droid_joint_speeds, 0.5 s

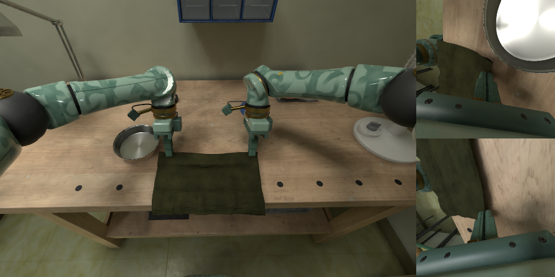R joints 95 20 -112 71 -98 100 -76, 477 -138 921, -38 -1 -92, 92 1 -38, 2. L joints 86 21 -96 70 138 -111 -4, 475 123 920, -38 -1 -93, 93 1 -38, 2. Torso joints 358. Base. Head 0 50. Camera 137 0 1390, 64 0 -77, 0 -100 0

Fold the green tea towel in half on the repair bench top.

[-0.11, -0.33, -0.11, -0.77, 0.07, 0.24, -0.54, 1.00, -0.07, -0.33, 0.03, -0.76, 0.11, -0.22, -0.30, 1.00, 0.000, 0.000, 0.000, 0.000, 0.00, 0.00]
